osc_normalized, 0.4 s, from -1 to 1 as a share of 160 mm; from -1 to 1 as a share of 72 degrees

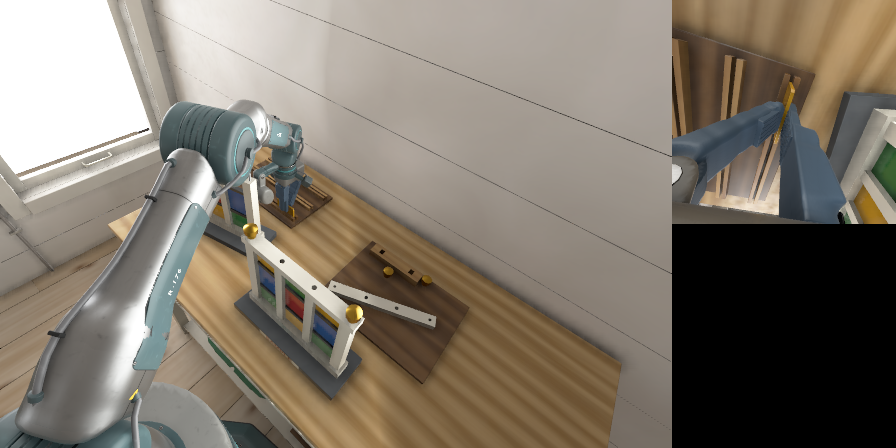R 691 274 786, 0 0 -100, -99 10 0, 3. Base. Camera 141 -202 1500, 60 32 -73, 56 -82 11

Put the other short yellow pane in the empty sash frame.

[-0.002, 0.000, 0.296, 0.000, 0.000, 0.000, 1.00, 0.000, 0.000, 0.000]
